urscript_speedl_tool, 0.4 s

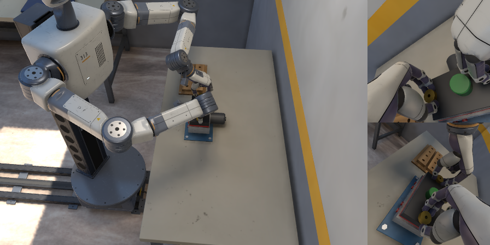R 71 1036 878, 0 100 0, 7 0 100, 21, tips 14 28 124, 24 65 125, 6 64 125, -10 40 66, -22 39 59. L 80 1039 1008, -1 100 0, -99 -1 -10, 17, tips 16 -30 124, 23 -62 124, 6 -63 124, -10 -40 64, -21 -40 58. Base. Camera 1144, 0 77 63, 100 0 0

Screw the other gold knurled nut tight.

speedl(in_tool([0.000, 0.001, 0.000, 0.00, 0.00, 1.53]), a=5) # right
rq_move(253) # right
set_thumb([0.010, 0.081, -0.036]) # right
set_index([-0.005, -0.040, -0.016]) # right
set_middle([-0.002, -0.036, -0.018]) # right
set_ring([0.000, 0.000, -0.010]) # right
set_little([0.002, 0.000, -0.008]) # right
speedl(in_tool([0.000, 0.001, -0.001, 0.00, -0.01, 1.53]), a=5) # left
rq_move(251) # left
set_thumb([-0.003, 0.001, 0.002]) # left
set_index([0.000, 0.003, 0.001]) # left
set_middle([0.000, 0.003, 0.001]) # left
set_ring([0.000, 0.001, -0.011]) # left
set_little([0.002, -0.003, -0.006]) # left
set_base([0.000, 0.000, 0.000])
